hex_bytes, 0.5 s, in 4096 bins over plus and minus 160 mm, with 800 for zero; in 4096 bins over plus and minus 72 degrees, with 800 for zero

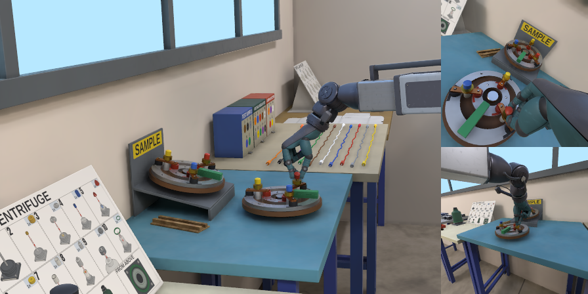R 190 431 1635, 2 98 -19, -96 7 26, 1, tips 14 37 122, 23 60 122, 6 47 120, -8 29 64, -17 31 57. Base. Camera 1369, -1 21 98, 100 4 0

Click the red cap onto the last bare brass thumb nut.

7E980780887E8E3806FFF800800800800800800800800800800800800800800800800800800
